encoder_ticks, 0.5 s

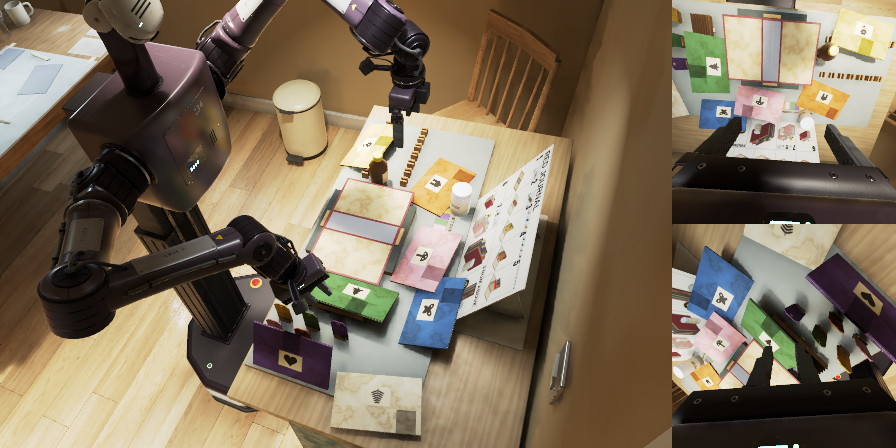R joints 118 53 -125 121 -52 1 20, 467 -158 195, 24 24 -94, -66 -67 -34, 28. L joints 139 23 -135 80 -78 46 134, 550 214 390, 0 0 -100, 0 100 0, 110. Torso joints 823. Base. Camera 815 -635 1185, -31 53 -79, 92 38 -10
3388,2646,621,3424,1456,2054,2277,28,3627,2309,511,2960,1157,2577,3572,110,823,0,0,2048

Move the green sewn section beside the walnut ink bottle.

3216,2649,621,3282,1617,2214,1698,28,3627,2311,512,2963,1158,2574,3574,110,825,0,0,2048
